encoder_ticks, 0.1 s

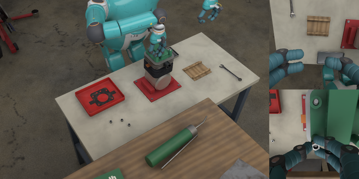R joints 119 59 -72 109 109 -94 -15, 436 -99 299, -1 0 -100, -4 100 0, 0, tips 0 -10 145, 12 7 146, -12 8 146. L joints 121 85 -72 114 -65 100 -32, 423 248 352, 1 0 -100, -1 -100 0, 32, tips 0 25 129, 12 -24 130, -12 -24 130. Torso joints 421. Base. Camera 1367 -857 1374, -55 37 -75, 56 83 -1
3405,2724,1225,3292,3283,976,1881,0,0,-10,145,12,7,146,-12,8,146,3429,3014,1229,3342,1304,3182,1685,32,0,25,129,12,-24,130,-12,-24,130,421,0,0,2048

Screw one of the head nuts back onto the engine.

3426,2726,1195,3291,3294,997,2205,0,0,0,140,12,0,143,-12,2,143,3425,3015,1227,3342,1302,3179,1684,32,0,26,130,12,-24,130,-12,-24,130,422,0,0,2048
